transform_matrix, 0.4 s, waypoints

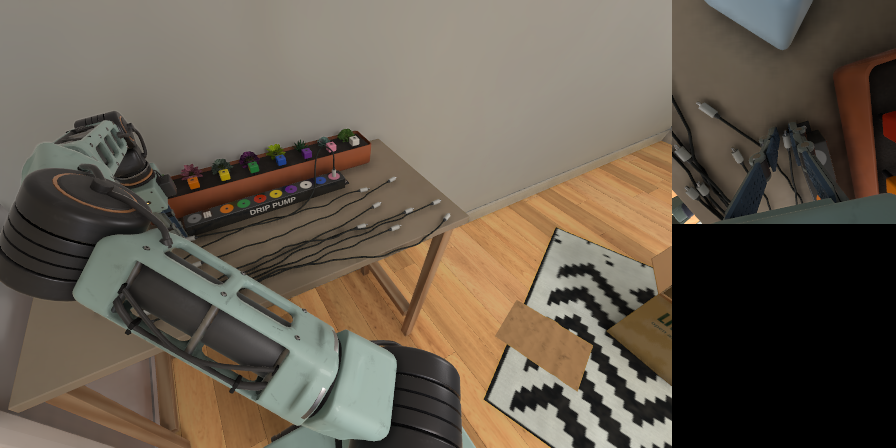R 602 230 804, 0 -8 -100, 100 -4 1, 19. Base. Camera -7 100 1348, 63 -30 -71, -43 -90 0
matrix: 0.045 0.999 0.003 0.602 0.996 -0.044 -0.083 0.230 -0.082 0.007 -0.997 0.804; gripper: 0.019
base: 0.000 0.000 0.000

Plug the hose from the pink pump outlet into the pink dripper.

matrix: 0.044 0.999 0.010 0.602 0.996 -0.043 -0.084 0.231 -0.083 0.013 -0.996 0.800; gripper: 0.000
